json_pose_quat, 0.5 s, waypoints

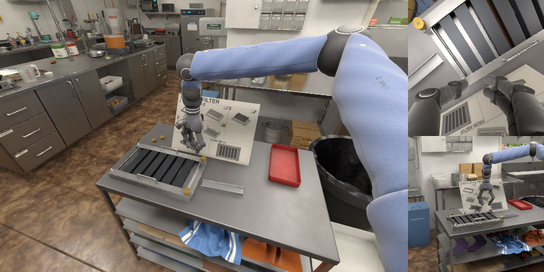R 786 -70 115, 1 0 -100, 90 44 1, 32, tips 0 -28 176, 15 26 178, -15 26 178. Head -9 35. Camera 145 -18 634, 80 -12 -58, -15 -99 0
{"arm": {"position": [0.786, -0.070, 0.115], "rotation": [0.002, 0.528, 0.849, 0.003], "gripper": 0.032, "thumb": [0.000, -0.028, 0.176], "index": [0.015, 0.026, 0.178], "middle": [-0.015, 0.026, 0.178]}, "head": [-0.154, 0.617]}

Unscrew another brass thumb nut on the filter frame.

{"arm": {"position": [0.761, -0.111, 0.085], "rotation": [-0.004, 0.708, 0.707, 0.000], "index": [0.015, 0.027, 0.178], "middle": [-0.015, 0.027, 0.178]}}
